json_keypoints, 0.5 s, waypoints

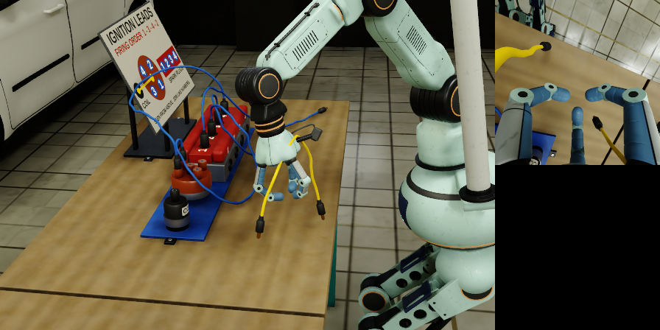R 301 401 120, -25 3 -97, 15 99 -1, 26, tips 0 -21 132, 18 11 133, -18 11 132. Base. Camera 155 1640 770, 17 -89 -42, -98 -17 -3
{"arm": {"points": [331.6, 397.2, 235.8, 297.9, 378.3, 119.9, 304.7, 423.9, 119.6], "thumb": [0.0, -20.8, 132.3], "index": [18.3, 10.7, 132.5], "middle": [-18.3, 10.8, 132.3]}, "base": [0.0, 0.0, 0.000]}

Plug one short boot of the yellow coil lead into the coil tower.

{"arm": {"points": [311.6, 424.5, 222.4, 300.5, 398.7, 103.4, 291.0, 444.0, 103.5], "index": [18.2, 10.6, 132.4], "middle": [-18.7, 10.5, 132.0]}}
